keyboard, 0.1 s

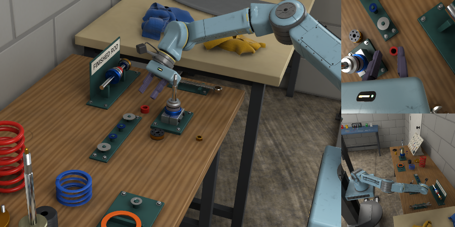R -31 798 1458, -51 67 -53, -72 0 69, 37. Camera 860, 3 51 86, 100 -6 0

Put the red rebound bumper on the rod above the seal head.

> a1 f4 s1
